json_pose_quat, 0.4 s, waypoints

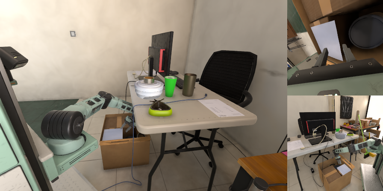R 715 27 358, -46 45 -77, 54 -54 -64, 48. Camera 48 -653 1082, 75 54 -38, 59 -81 2
{"arm": {"position": [0.715, 0.027, 0.358], "rotation": [0.315, -0.868, -0.360, 0.132], "gripper": 0.048}}

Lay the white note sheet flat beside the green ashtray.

{"arm": {"position": [0.702, 0.041, 0.319], "rotation": [0.315, -0.870, -0.357, 0.131]}}
